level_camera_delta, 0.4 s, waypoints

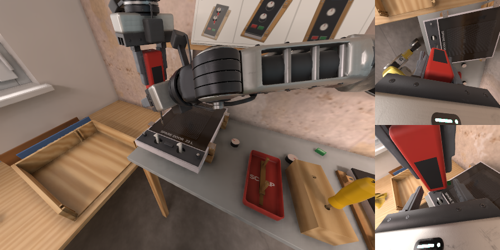R -77 164 311, -56 50 66, 76 0 65, 74. L -85 112 322, 1 100 0, 76 0 64, 42. Base. Head 0 40. Camera 426, 0 64 76, 100 0 0

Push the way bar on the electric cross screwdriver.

R489510513500500500500 L500499500500500500490 B500500500
